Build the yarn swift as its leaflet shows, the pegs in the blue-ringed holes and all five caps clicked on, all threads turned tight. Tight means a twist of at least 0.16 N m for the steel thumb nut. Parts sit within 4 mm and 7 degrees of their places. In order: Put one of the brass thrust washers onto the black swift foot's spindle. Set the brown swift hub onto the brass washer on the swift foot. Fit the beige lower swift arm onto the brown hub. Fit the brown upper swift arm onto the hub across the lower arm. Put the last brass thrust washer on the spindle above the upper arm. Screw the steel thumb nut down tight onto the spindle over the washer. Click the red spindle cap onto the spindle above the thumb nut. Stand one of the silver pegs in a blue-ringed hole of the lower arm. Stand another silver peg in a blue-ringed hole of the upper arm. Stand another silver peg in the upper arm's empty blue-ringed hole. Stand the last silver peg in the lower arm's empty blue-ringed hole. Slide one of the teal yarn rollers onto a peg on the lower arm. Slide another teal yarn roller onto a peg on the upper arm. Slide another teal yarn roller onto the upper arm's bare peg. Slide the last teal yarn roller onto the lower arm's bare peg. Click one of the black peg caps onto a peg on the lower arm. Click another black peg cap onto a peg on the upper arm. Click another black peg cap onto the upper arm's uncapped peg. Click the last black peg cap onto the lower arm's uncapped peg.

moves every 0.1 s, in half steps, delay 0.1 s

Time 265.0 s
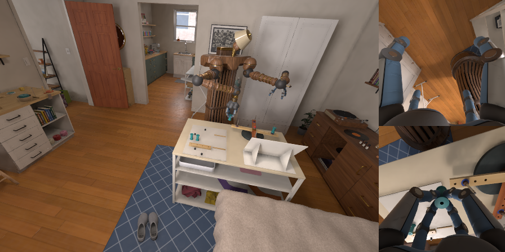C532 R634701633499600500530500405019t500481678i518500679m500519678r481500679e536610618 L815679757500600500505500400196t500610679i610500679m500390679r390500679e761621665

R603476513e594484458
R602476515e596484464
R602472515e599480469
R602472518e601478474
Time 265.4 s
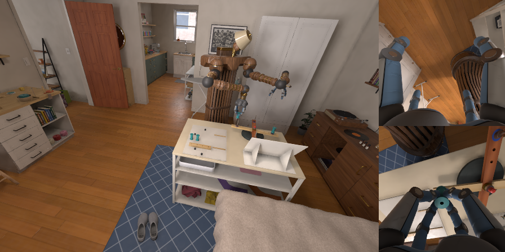C532 R657695637499600500530500405019t500481678i518500679m500519678r481500679e560609608 L816679757500600500505500400196t500610679i610500679m500390679r390500679e761621665

R602474520e601474479
R602476520e600474485
R600474519e600478491
R597476519e598474496
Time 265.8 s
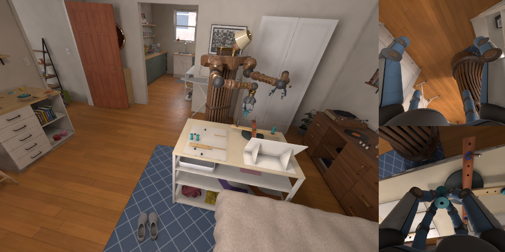C532 R679688642499600500530500405019t500481678i518500679m500519678r481500679e583608605 L816679758500600500505500400196t500610679i610500679m500390679r390500679e761621665

R596480520e598476502
R589484519e590478506
R581486513e579478509
R568496512500500497500e566482510
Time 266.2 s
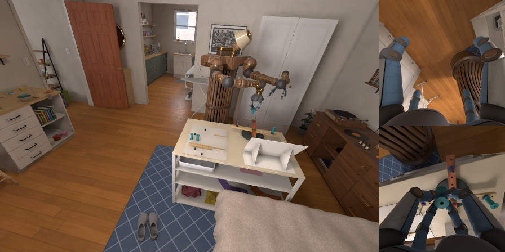C532 R698684646499600500530500405019t500481678i518500679m500519678r481500679e604606606 L816680758500600500505500400196t500610679i610500679m500390679r390500679e761621665

R555504510e555486510
R537516506t500510495i482501490m500483490r519499489
R521524502
R507522499
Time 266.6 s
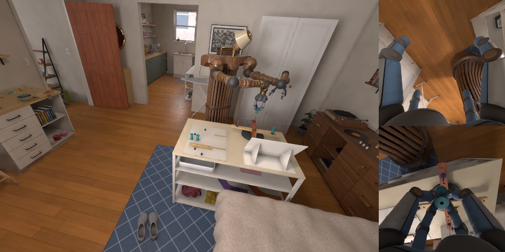C532 R707686649500600500530500405019t500481678i518500679m500519678r481500679e612608607 L816680758500600500505500400196t500610679i610500679m500390679r390500679e761621665

R501516496
R500512497
hold
hold
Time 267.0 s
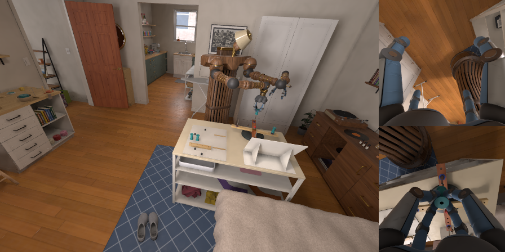C532 R707689649500600500530500405019t500481678i518500679m500519678r481500679e612610607 L816680758500600500505500400196t500610679i610500679m500390679r390500679e761621665

hold
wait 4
R501504496
R504508501
R511518511499500499500
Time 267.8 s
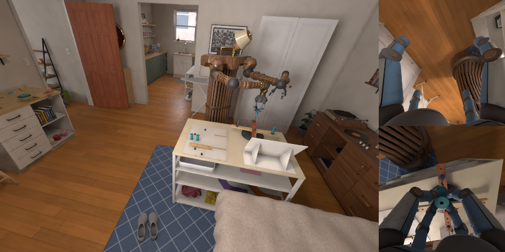C532 R708689649500600500530500405019t500481678i518500679m500519678r481500679e613610607 L816680758500600500505500400196t500610679i610500679m500390679r390500679e761621665

R514524514
R508524509
R501520501
R500516497
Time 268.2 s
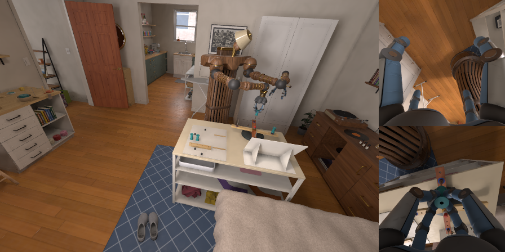C532 R710694651501600499530499405019t500481678i518500679m500519678r481500679e615613608 L816680758500600500505500400196t500610679i610500679m500390679r390500679e761621665

R500512497e508482503
R500512497
R501512496
R501514496
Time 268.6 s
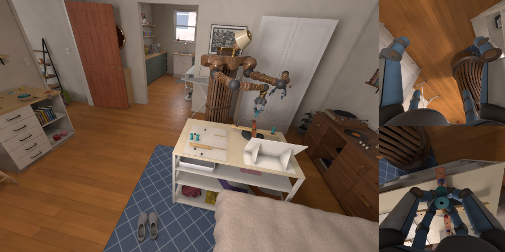C532 R709696651501600499530499405019t500481678i518500679m500519678r481500679e616613608 L816680758500600500505500400196t500610679i610500679m500390679r390500679e761621665

R500516497
R500516497
R500512497
hold
